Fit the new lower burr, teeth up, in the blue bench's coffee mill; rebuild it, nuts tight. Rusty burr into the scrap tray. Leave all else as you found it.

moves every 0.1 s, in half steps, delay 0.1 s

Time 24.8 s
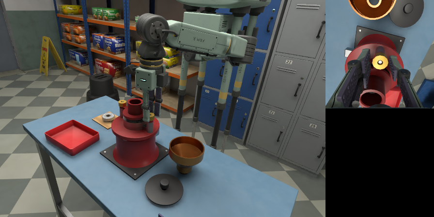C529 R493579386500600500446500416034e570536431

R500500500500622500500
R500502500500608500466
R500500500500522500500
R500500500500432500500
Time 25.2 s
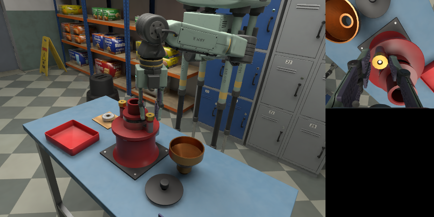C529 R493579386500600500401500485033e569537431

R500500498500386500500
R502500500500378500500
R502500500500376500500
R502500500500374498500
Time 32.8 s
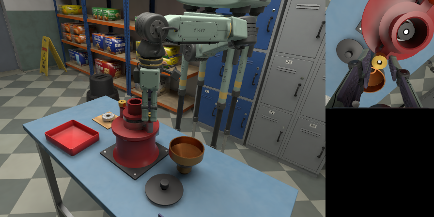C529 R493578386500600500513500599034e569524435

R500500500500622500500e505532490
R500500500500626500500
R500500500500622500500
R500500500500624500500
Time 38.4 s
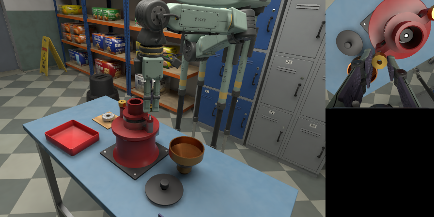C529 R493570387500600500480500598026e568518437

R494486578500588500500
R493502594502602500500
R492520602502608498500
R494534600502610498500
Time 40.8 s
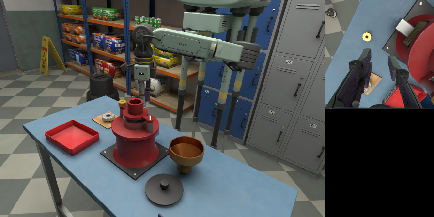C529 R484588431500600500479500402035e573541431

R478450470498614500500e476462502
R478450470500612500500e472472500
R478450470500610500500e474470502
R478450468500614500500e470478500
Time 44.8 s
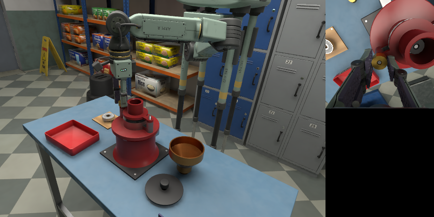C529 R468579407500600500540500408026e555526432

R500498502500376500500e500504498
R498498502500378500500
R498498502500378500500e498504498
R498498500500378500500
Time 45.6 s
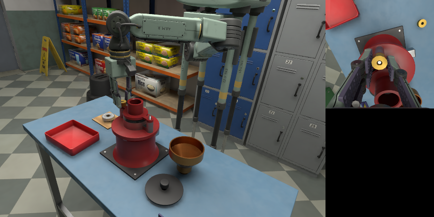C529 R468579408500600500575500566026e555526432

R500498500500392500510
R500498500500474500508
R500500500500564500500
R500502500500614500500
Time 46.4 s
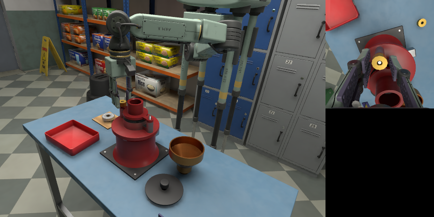C529 R468579408500600500583500556034e555528431

R500500500498624500500
R500500500498622500500
R500500500500624500500
R500500500500626500500
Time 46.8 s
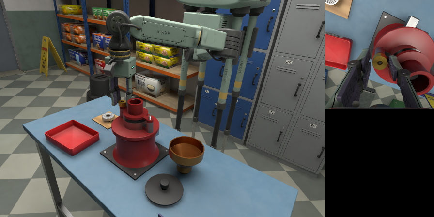C529 R468579408500600500592500460034e555533429

R500500500500624500500
R500500500500624500500e500498500
R500500500500622500500
R500500500498622500500
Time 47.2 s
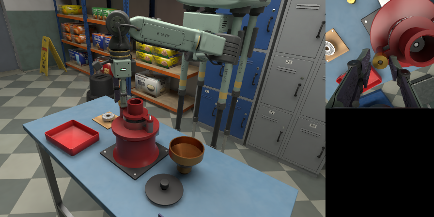C529 R468579408500600500525500403034e554536429

R500502500500622500500e498500500
R500500500500624500500e502486504
R502498500500622500500
R500500500500624500500
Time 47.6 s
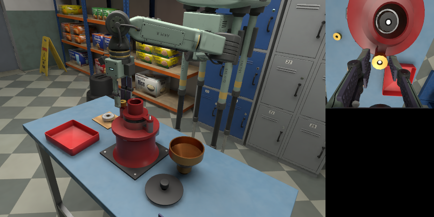C529 R468579408500600500451500413034e554535429

R498502498500626500500e498498500
R500500500500624500500e502490502
R502498500500606500466
R500500500500526500500
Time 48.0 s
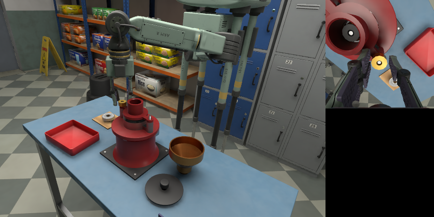C529 R468579408500600500401500484034e554535429

R498502500500434500500
R500500500500386500500
R500500502500380500500
R500500502500378500500
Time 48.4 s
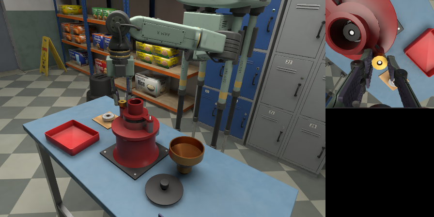C529 R468579408500600500404500472027e554534429

R500500502500374500500
R500500502500376500500
R500500502500376500500
R500500502500378500500
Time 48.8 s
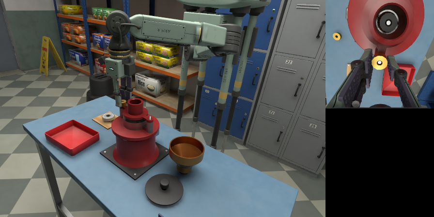C529 R468579408500600500452500413026e555529431

R500500502500376500500e500490504
R500500502500376500500
R500500502500376500500e500494502
R500500502500378500500e500506498
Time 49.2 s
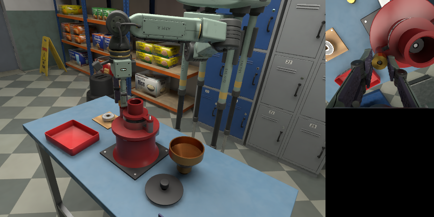C529 R468579408500600500548500412026e555525432

R500500502500374500500
R500500502500376500500e498504498
R500500500500376500500e500504498
R500500500500378500500
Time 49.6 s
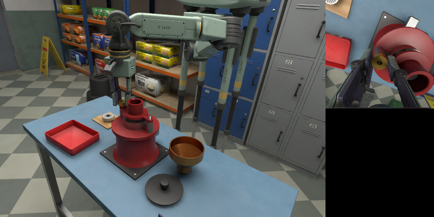C529 R468579408500600500599500483026e555525432

R500500500500376500500e500500500
R500500500500378500500
R500500500500378500500e500496502
R500500500500376500500e500504498
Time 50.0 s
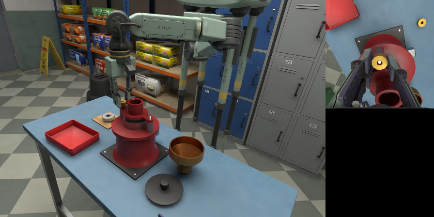C529 R468579408500600500576500565026e555524432

R500500500500384500500
R500500500500428500500
R500500500500470500500
hold
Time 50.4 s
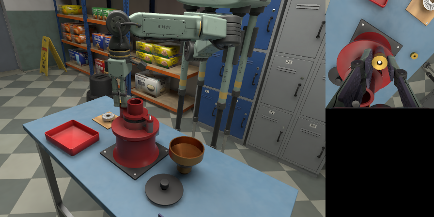C529 R468579408500600500511500599026e555523433

hold
R500500500500550500510
R500500500500600500508e501532488
R500500500500622500500
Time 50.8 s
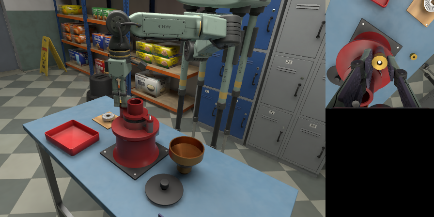C529 R468579408500600500520500598027e555524433

R500500500500622500500
R500500500500622500500
R500500500500622500500
R500500500500624500500
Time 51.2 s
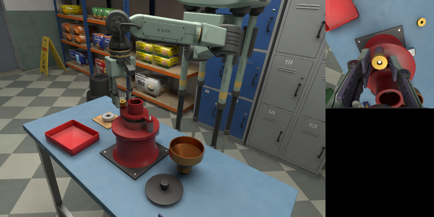C529 R468579408500600500589500546034e555530430

R500500500500622500500
R500500500500622500500
R500500500500622500500
R500500500500622500500e502500500
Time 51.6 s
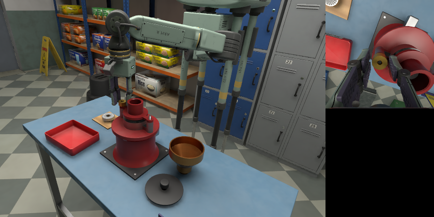C529 R468579408500600500591500459034e554535429

R500500500500624500500
R500500500500624500500
R500502500500624500500e498508498
R500500500500622500500e504488504
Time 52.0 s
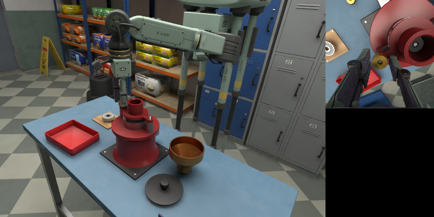C529 R468579408500600500525500403034e554536428

R500500500500624500500
R500500500500620500500
R500500500500622500500e502500500
R500500500500626500500e502490502
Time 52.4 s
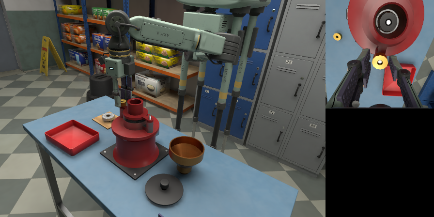C529 R468579408500600500442500419034e554536428

R500498500500622500500
R500500500500624500500
R500502500500622500500e502494502
R500500500500626500500
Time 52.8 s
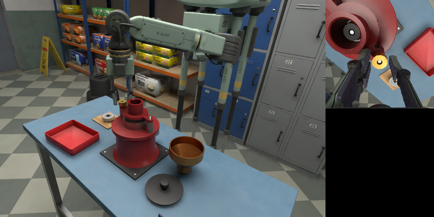C529 R468579408500600500401500483034e554537428

R500498500500610500466e500498500
R500500500500524500500
R500502500500436500500
R500500500500384500500
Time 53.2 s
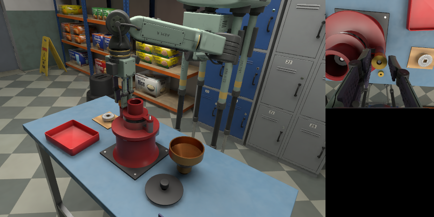C529 R468579408500600500419500558031e554535429

R500500500500374500500
R500500500500376500500
R500500500500374500500
R500500500500378500500
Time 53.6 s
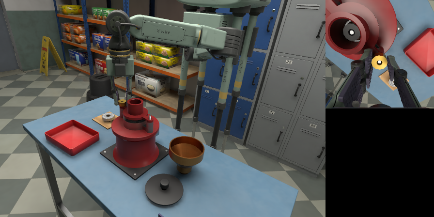C529 R468579408500600500404500472026e555531430

R500500500500376500500
R500500502500376500500
R500500502500376500500e502490504
R500500502500376500500
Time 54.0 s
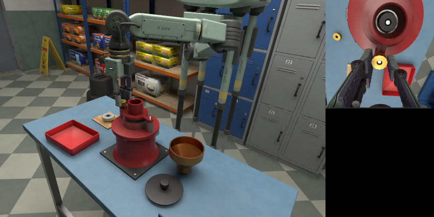C529 R468579408500600500461500408026e555526432

R500500502500378500500e502496502
R500500502500378500500e502508498
R500500502500378500500
R500500502500378500500e502502500
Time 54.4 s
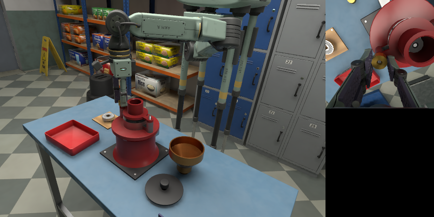C529 R468579407501600500548500412026e554525432

R500500502500374500500e502502500
R500500502500376500500
R500500502500376500500e500504498
R500500502500376500500
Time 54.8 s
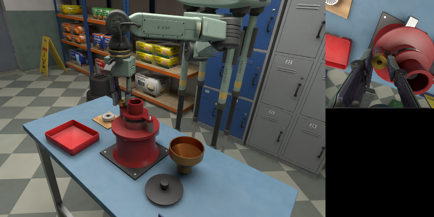C529 R468579407500600500596500471026e554524432

R498500502500378500500e500504498
R498500502500378500500e500504498
R498500500500378500500
R498500500500378500500
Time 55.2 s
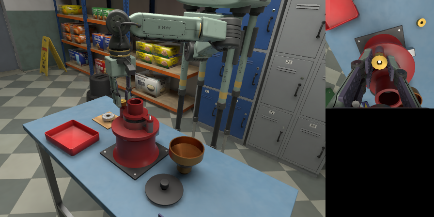C529 R468579408500600500575500566026e555525432

R500500500500392500510
R500500500500474500508
R500500500500566500500
R500500500500616500500e501536486
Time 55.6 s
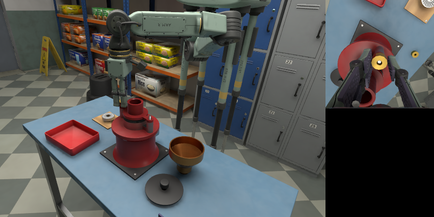C529 R468579408500600500523500597032e555521434

R500500500500622500500
R500500500500624500500
R500500500500622500500
R500500500500622500500
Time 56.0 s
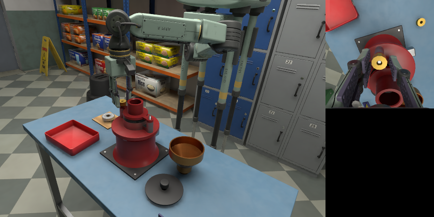C529 R468579408500600501589500546034e555528431

R498500500500622500500
R500500500498622500500
R500500500500624500500
R502500500500622500500
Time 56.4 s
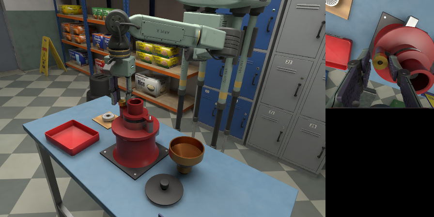C529 R468579408500600500595500470034e554532429

R500500500500622500500
R500502500500622500500e502500500
R500500500500622500500
R500500498500622500500
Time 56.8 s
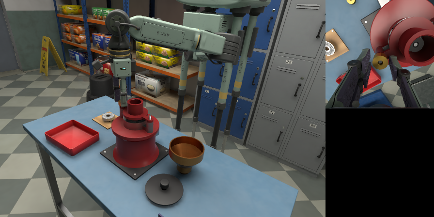C529 R468579408500600500526500403034e554535429

R500500500500624500500e500500500
R500500500500622500500e504486504
R500498500500624500500
R500500500500624500500
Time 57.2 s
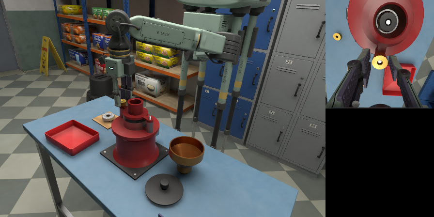C529 R468579408500600500441500419034e554535429

R500502500500624500500e500498500
R500500500500624500500
R500498500500614500500e500500500
R500502500500574500500
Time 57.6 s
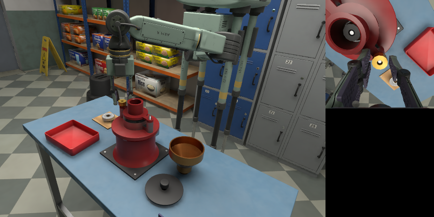C529 R468579408500600500401500485034e554535429

hold
R500500500500504500500
hold
R500500500500492500466
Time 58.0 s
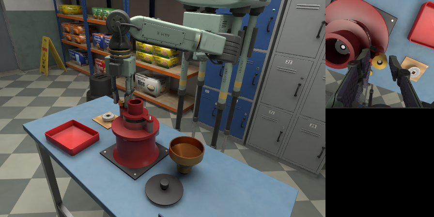C529 R468579408500600500404500528034e554536429

R500500500500450500500
R500500500500404500500
R500500500500382500500
R500500500500376500500
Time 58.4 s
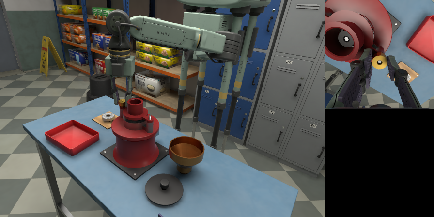C529 R468579408500600500400500494027e554534429

R500500500500378500500
R500500500500378500500
R500500500500374500500
R500500500500374500500
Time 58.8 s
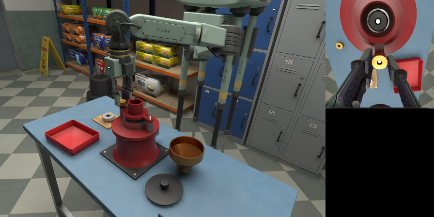C529 R468579408500600500441500419026e555529430

R500500500500374500500
R502500502500376500500e500494502
R502500502500378500500
R500500502500378500500e502496502
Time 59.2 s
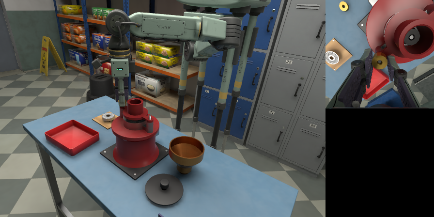C529 R468579408500600500527500404026e554525432

R500500502500378500500e500504498
R500500502500376500500
R500500502500378500500e500506498
R500500502500376500500
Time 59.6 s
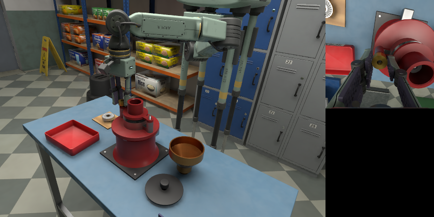C529 R468579407500600500592500460026e554524432

R500500502500376500500e500504498
R500500502500376500500e502506498
R500500502500374500500
R500500502500376500500e500496502
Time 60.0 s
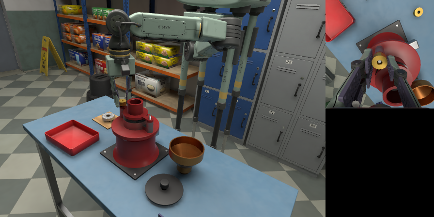C529 R468579407500600500588500547026e555525432

R498500500500380500500e502506498
R498498500500386502500
R500496500500426500500
R500494500500472500500
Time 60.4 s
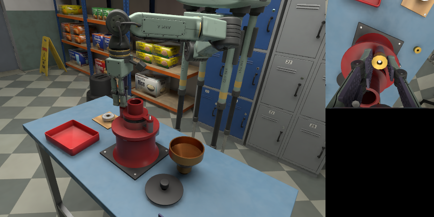C529 R468579408500600500521500598026e555524433

R500494500
hold
R500498500500500500500
hold
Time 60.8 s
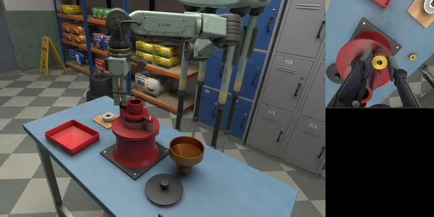C529 R468578408500600500508500600026e555523433

hold
R500490500
R500476500
R500458500
R500448504500502500500
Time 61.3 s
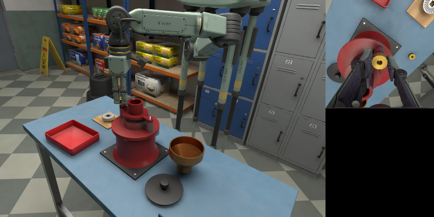C529 R468575408500600500508500600026e554522433

R503456516500510500500
R507474533500520500500
R516514555500530500500
R518548574500538500500e539524495
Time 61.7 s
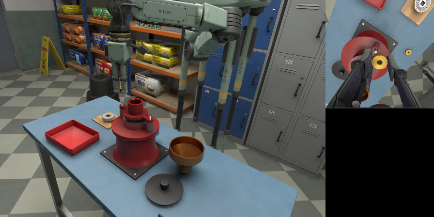C529 R469567411500600500515500599026e555518435

R518574578502542500500
R516586573502544500500
R517592568502546500500
R517596566500546500500
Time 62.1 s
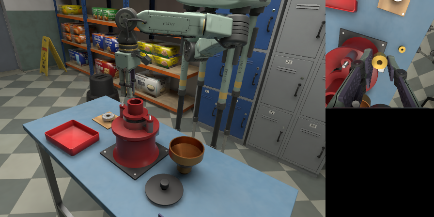C529 R472580426500600500543500590026e562524434

R515598561500546500500
R513596559502546500500
R513600559502546498500e501554484
R512598553500542500500e497554486
